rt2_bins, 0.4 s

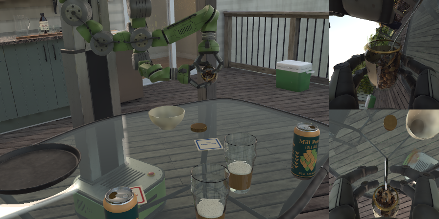R 551 107 179, 11 -20 -97, -88 -48 0, 23, tips 18 -20 131, 18 19 131, -18 20 131, -18 -20 131. L 498 197 151, 81 58 -7, 18 -36 -91, 66, tips 19 41 146, 18 -41 146, -18 -42 146, -18 40 146. Camera 1283 -1107 518, -60 73 -33, 78 62 -5

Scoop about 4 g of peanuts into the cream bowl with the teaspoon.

0 128 128 128 128 128 128 208 128 128 128 128 128 128 128 128 128 128 128 128 128 128 128 128 128 128 151 128 128 128 128 128 128 128 128 128 128 128 128
